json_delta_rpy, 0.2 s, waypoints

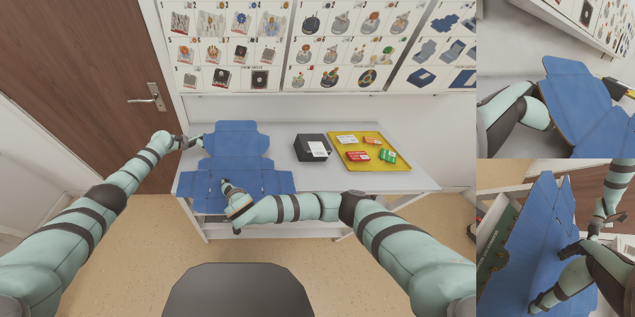R 417 6 16, 52 -39 -76, 59 80 0, 81, tips 14 -10 103, 14 90 103, 3 90 105. L 604 105 52, -29 -84 -45, -94 33 -1, 1, tips 12 -33 104, 18 -47 105, 3 -47 105. Base. Head 0 45. Camera 116 1 549, 65 0 -76, 0 -100 0

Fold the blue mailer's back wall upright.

{"right": {"position": {"x": 6.6, "y": -5.1, "z": -5.3}, "rotation": {"roll": -2.5, "pitch": 0.2, "yaw": 6.0}, "thumb": {"thumb_x": 0.3, "thumb_y": -0.1, "thumb_z": -0.5}, "index": {"index_x": 5.2, "index_y": -3.1, "index_z": 1.1}, "middle": {"middle_x": 0.2, "middle_y": -0.1, "middle_z": 0.0}}, "left": {"position": {"x": -11.7, "y": -0.7, "z": 14.7}, "rotation": {"roll": 2.0, "pitch": -0.3, "yaw": -5.5}, "grip": 0.03, "thumb": {"thumb_x": 1.5, "thumb_y": 1.1, "thumb_z": 0.4}, "index": {"index_x": 0.0, "index_y": -0.2, "index_z": 0.4}, "middle": {"middle_x": 0.2, "middle_y": 0.1, "middle_z": 0.4}}, "base": {"forward": 0.2, "left": 0.8, "turn_left": 0.0}}
